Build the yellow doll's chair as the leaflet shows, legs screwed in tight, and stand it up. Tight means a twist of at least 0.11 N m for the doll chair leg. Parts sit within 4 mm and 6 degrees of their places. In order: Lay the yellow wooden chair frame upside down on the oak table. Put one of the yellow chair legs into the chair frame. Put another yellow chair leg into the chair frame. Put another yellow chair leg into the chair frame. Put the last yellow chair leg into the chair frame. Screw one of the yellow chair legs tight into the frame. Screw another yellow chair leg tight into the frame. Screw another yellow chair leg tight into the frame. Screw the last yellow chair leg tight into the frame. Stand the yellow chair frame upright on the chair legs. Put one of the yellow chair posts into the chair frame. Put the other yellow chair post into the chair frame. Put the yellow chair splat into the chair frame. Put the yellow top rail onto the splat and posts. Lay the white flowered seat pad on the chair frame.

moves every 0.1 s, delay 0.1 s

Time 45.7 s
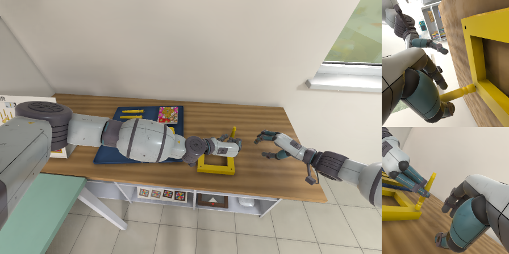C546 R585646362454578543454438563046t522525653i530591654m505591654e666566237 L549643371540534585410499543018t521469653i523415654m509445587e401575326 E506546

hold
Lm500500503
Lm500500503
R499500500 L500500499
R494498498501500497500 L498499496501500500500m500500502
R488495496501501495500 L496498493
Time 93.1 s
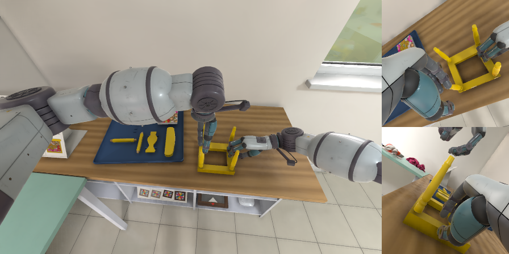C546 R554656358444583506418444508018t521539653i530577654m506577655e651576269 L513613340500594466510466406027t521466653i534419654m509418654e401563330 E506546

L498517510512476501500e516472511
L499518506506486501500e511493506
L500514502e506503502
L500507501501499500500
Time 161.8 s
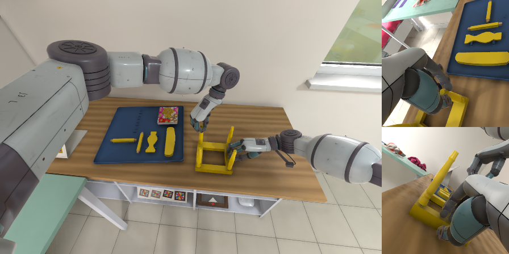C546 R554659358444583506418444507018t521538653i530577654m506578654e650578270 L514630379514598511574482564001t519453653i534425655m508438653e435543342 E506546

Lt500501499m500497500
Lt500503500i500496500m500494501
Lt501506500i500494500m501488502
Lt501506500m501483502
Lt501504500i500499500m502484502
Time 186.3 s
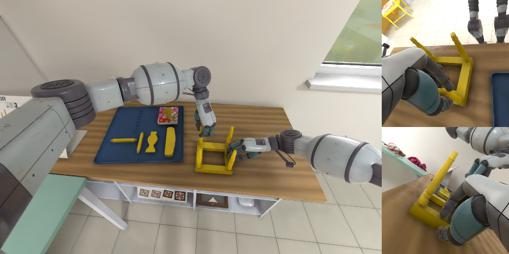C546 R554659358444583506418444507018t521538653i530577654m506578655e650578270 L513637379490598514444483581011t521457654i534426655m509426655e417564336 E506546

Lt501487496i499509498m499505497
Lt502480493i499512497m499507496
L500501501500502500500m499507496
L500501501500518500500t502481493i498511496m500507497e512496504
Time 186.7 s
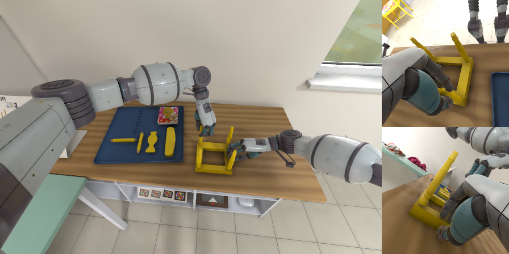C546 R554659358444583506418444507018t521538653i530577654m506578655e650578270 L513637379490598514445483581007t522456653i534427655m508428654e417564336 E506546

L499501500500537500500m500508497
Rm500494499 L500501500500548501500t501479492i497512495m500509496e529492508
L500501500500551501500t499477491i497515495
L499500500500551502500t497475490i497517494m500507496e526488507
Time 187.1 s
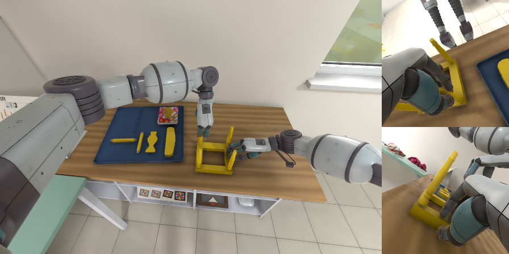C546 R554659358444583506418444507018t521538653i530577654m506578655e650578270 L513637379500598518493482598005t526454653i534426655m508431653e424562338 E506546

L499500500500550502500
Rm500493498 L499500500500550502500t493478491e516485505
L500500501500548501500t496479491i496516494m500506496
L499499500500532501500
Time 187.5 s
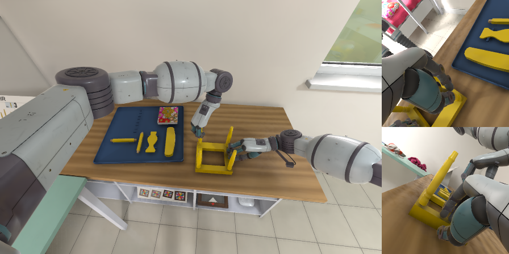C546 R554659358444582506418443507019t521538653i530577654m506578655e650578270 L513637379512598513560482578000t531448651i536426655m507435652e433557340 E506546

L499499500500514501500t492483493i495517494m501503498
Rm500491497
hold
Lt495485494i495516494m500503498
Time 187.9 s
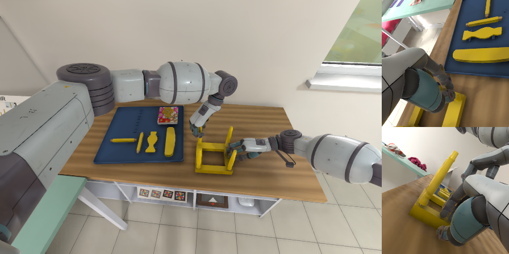C546 R554659358444583506418444506019t521538653i530577654m505579655e650578270 L514637378513599511575483563000t533446650i536426656m507436651e434555341 E506546

Lt494492496i496512495m501500499
Rm501491497 Lt491506501i498503498m501491502
Lt489517503i499496499m501485503
Rm501490496 Lt489519503i499495499m501484503
Lt494514502m502484503
Lt498506501i497501499m502485504
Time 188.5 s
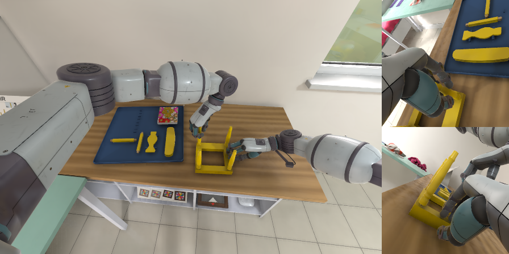C546 R554659358444583506418443507019t521538653i530577654m506579655e650578270 L514637378513599511575483563015t523459653i537418655m507429652e434555341 E506546

Rm500488496 Lt499501500m503486503
L498501501500497500500i496503499m503488503
Rm500488496 L498501500501478500500i497504499m502495501e495504499
L497501498501457500500i499501500m499504500
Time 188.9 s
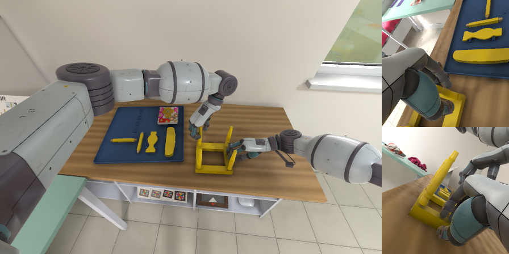C546 R554659358444583506418444507018t521539653i530577654m506578654e650578270 L513637379513599511575483564028t521465653i534419654m510413655e434555341 E506546

L498501498500445500500i501501500m499507499e483514495
L499501499500442499500m499506499
Rm501489496 L501501501500442499500e473511493
L501501501500442499500
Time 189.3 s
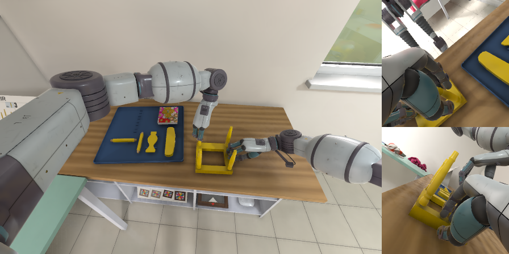C546 R554659358444583506418444506018t521539653i530577654m505578654e650578270 L512637378502598518515482597025t521464653i533420654m509418655e428560339 E506546

L502500501500442499500m500501500e464508490
L501500501500442498500
Rm501488496 L501500501500444498500e459503487
L501501501500446498500
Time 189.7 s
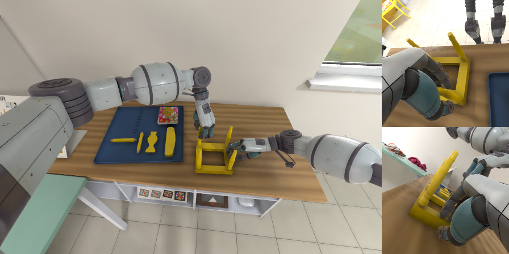C546 R554659358444583506418444507018t521539653i530577654m506578654e650578270 L512637378487598514438481576024t521465653i534420654m509419655e414563335 E506546

L501500501501450498500e465496488
L501500501501454498500
L501499501501456498500
L502500500501457498500
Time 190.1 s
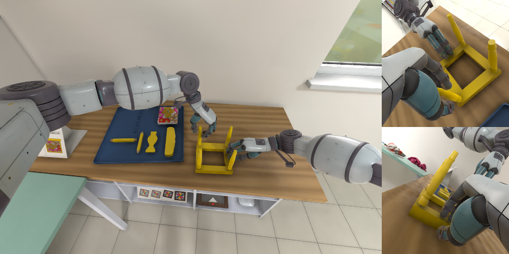C546 R554659358444583506418444507018t521539653i530577654m506578654e650578270 L511637378481598503403481515024t521464653i534420654m509420655e401561331 E506546

L501501500501458499500e483512489
L502500501501463499500t500498500i500501500m500503500e489527487
L501501501501478499500t500496500i500504500m500505500
Lt500496500m500505500
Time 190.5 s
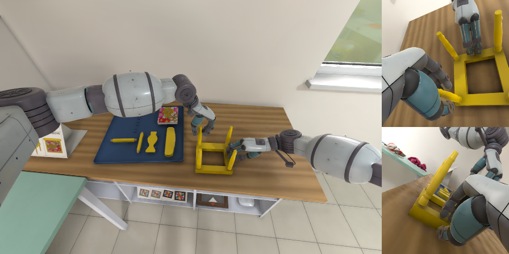C546 R554659358444583506418444507018t521539653i530577654m506578655e650578270 L512637377483598492411482459024t521464653i534420654m509420655e395566327 E506546

Lt500496500i500504500m500505500
Lt500496500i500504500m500505500
Lt500496500i500504500m500506500
Rm500488496 Lt500501500i500504500m500506500
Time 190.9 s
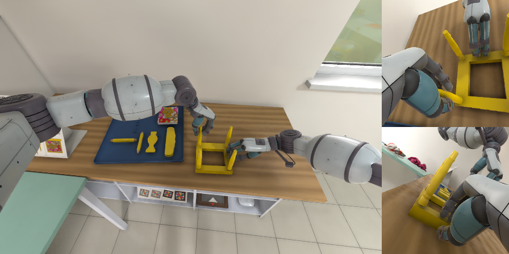C546 R554659358444583506418444507018t521539653i530577654m506578655e650578270 L512637378485598492413483453013t521460653i534425654m509427655e394568326 E506546

Li500504500m500501499
Lt500496499i499500500m499503499
Lt501485496i499504498m499507496
Lt502478493i498507497m499510495
Lt502480494
L500501501499505500500m499511495
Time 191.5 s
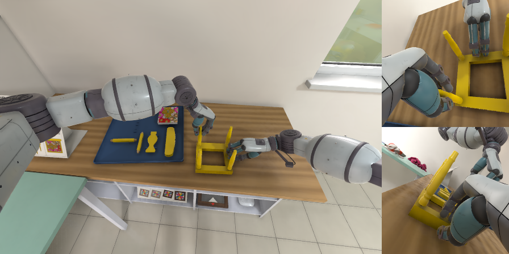C546 R554659358444583506418444506018t521539653i530577654m506577655e650578270 L512637378485599492413483453009t521458653i533429654m509429655e394568326 E506546

L500501500499519500500e504493504
L501501500499533500500
L501501500499540501500
L501501500499543501500t499481493i499509497
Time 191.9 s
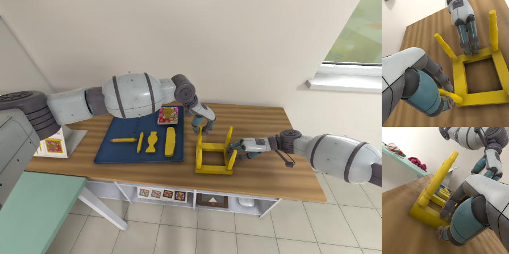C546 R554659358444583506418444506018t521539653i530577654m506577655e650578270 L512637378484599496404483476008t524457653i533428654m508430655e395566327 E506546

L500501500499545500500t497478492i498511496m500511495e523502510
L500501500499548500500t495481493i498511496m500508496
L500500500499550501500t493480492i498513495m500508495
L500500500499550502500t491479491i498515494m500508495e537497514
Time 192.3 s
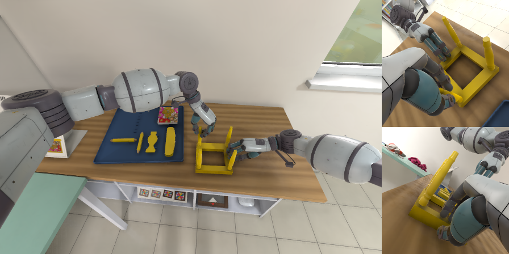C546 R554659358444583506418444506018t521539653i530577654m506577655e650578270 L512637378485599508409483539004t529454652i534426655m508434654e404568330 E506546

L501500500499541502500t489480492i497516494m500506496
L501500500499522502500t487482493
Rm501489495 L500500500499507502500m500504498
Lt486482492m500502498
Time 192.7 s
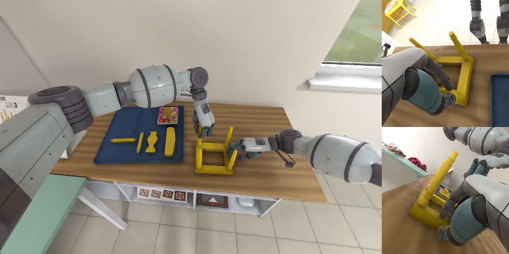C546 R554659358444582506418443506018t521539653i530577654m506577655e650578270 L512637378491599514443483581000t531452651i534426654m508437652e414567334 E506546

hold
Lt494490497i498510497m500501499
Rm500489496 Lt499499500i500501500m500501500
Lt500501500i500499500m500499500
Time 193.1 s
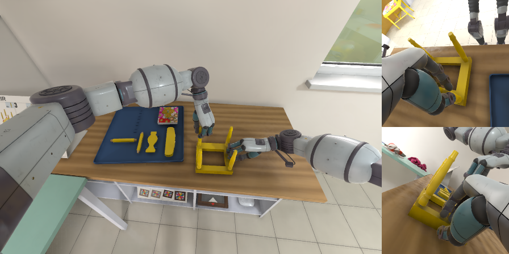C546 R554659358444583506418444507018t521538653i530577654m506577654e650578270 L512637378490599514444483581000t531452652i534425655m508437652e415567334 E506546

hold
Lt499501500m500498500
Rm500489497 Lt499501500i500500499
Lt499504500i499496499m500494500
Lt494510500i499493499m501485501
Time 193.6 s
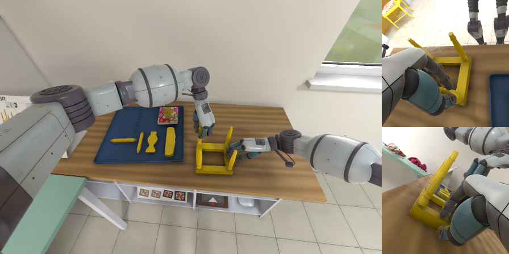C546 R554659358444583506418444506018t521538653i530577654m506577654e650578270 L512637378490599514444483581005t532454652i535423655m507436652e416567335 E506546

Lt492511501i499493500m502480502
Lt493507501i500498500m502482502
Rm501490496 Lt495502501i500502501m501495502
Li500504501m500502501
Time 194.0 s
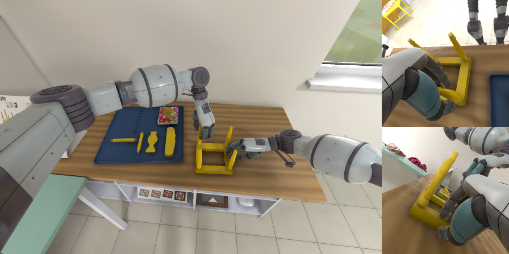C546 R554659358444583506418444506018t521538653i530577654m505577654e650578270 L512637378490599514444483581028t524465653i534417654m509415654e416567335 E506546

Li500503500m500505500
hold
Rm500490497 Lm500501500
R502506499 L500498501
R502504499 L500493501500501500500
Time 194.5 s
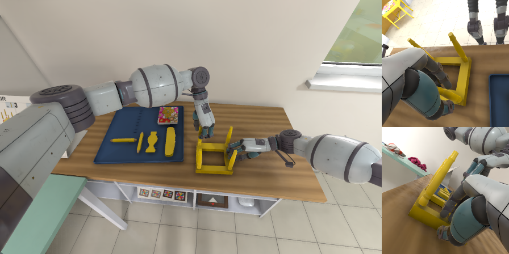C546 R554659358444583506418444507018t521538653i530577654m506577654e650578270 L512637378490599514444483581024t522464653i534420654m509420654e416567335 E506546

R502501500 L500483501500501501500
R502497500m501491497 L500471501e499483504
R502495500 L501463500500499502500t499501500i500499500m500499500e499479505
R500495500m501498499 L502463499500495504500e501479505
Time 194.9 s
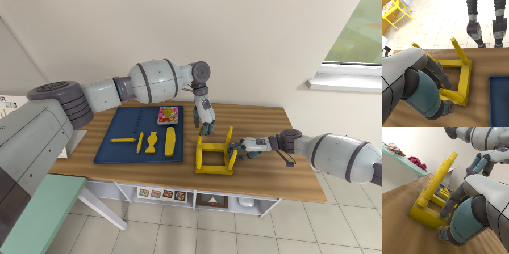C546 R554658358444583505417444507015t521538653i530577654m506570652e650577269 L511630378489598514445482582024t522464653i534420654m509419655e415563335 E506546

R498497500m500507502 L504471497499487508500e506481505
R495499500m500509503 L508482496499477515500e514480506
R494500500 L511494495500469520500e521482508
R495501500 L514500495501464522500e524484508
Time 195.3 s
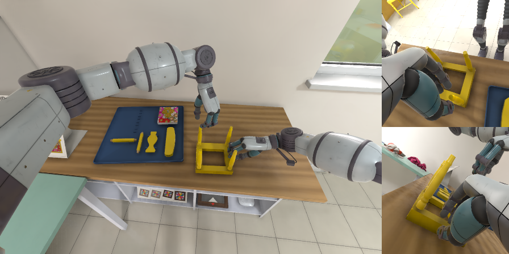C546 R554657358445583505417445507016t521539653i530577654m506574653e651576270 L513617377475596510434475571026t521465653i534419654m509419655e418554338 E506546

R497501500 L515501495503461522500e524484507
L515501495505459521500e523484506
L515502495507459519500e521485504
L515502496509459517500e520486504
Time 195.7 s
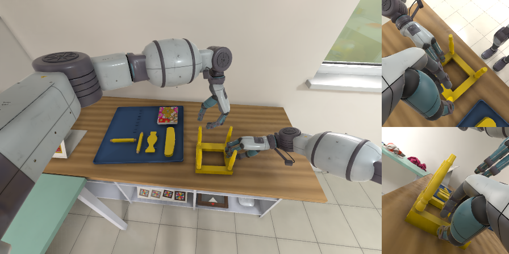C546 R552657358445583505417445507018t521539653i530577654m506577654e650576270 L517616374445583490418449527026t521465653i534419654m509418655e428547340 E506546

L516501497511458515500e516485503
L517502497512458513500e516487503
L517501499514458512500e512486501
L517500500516458510500e512486501
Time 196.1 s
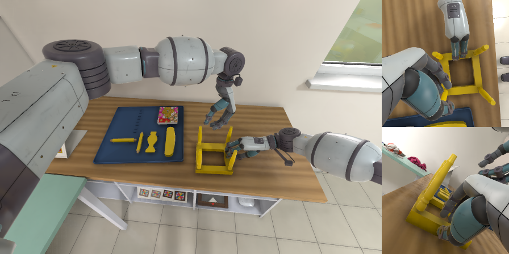C546 R552657358445583505417445507018t521539653i530577654m506577654e650576270 L524617371441572464433431471026t521465653i534419654m509418655e436541342 E506546

L517502500517458508500e510487501
L517501500518458506500e511487501
L517500502519458503500e509488500
L517499503520459501500e508489500
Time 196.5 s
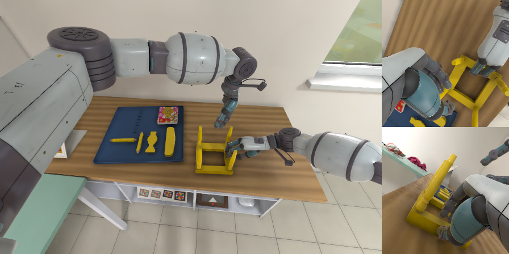C546 R552657357445583505417445507018t521539653i530577654m506577654e650576270 L532617371459576449475437426026t521465653i534419654m509418655e441536342 E506546

L516498503521459500500e509490500
L516499502522459498500e510493500
L516497503522460496500e510493500
L514497503522462495500e511496500
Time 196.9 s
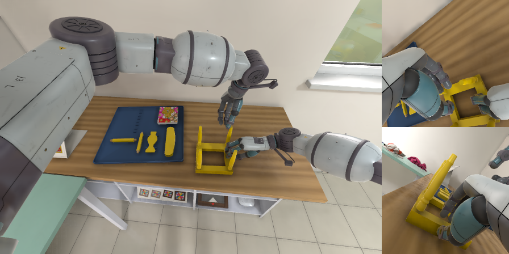C546 R552657358445583505417445507018t521539653i530577654m506577654e650576270 L540617373489590457527461412026t521465653i534419654m509418655e444532342 E506546

L512501503520467495500e513501500
L510506503515475496500e513504500
L506514501509484497500
L503515500504493499500
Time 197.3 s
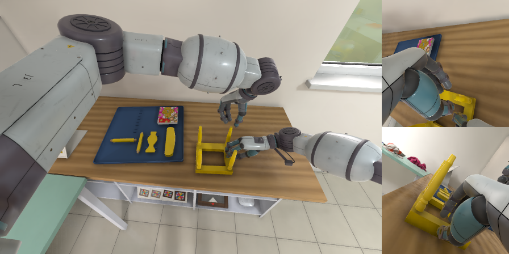C546 R552657358445583505417445507018t521539653i530577654m506577654e650576270 L546617375510598483565481426026t521465653i534419654m509418655e449531343 E506546

L501509501502498500500
hold
hold
hold
